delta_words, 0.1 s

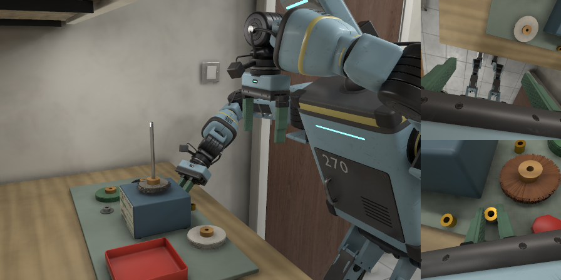R -105 476 1113, -52 64 -56, -74 -1 67, 19. L 114 181 780, 0 100 0, -44 0 90, 110. Base. Camera 507, 0 25 97, 100 -1 0

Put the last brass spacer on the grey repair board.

R down 4 tipaway 0 close 10 L right 0
